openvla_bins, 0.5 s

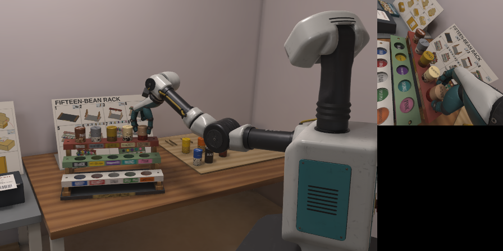R -179 15 1396, -4 96 28, -85 -18 50, 41, tips 14 17 125, 24 73 126, 6 72 125, -10 43 56, -22 41 51. Base. Camera 612, 4 -96 -28

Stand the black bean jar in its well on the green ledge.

128 118 125 128 128 128 120 129 131 128 128 127 128 128 128 128 128 127 132 127 128 133 128 128 128
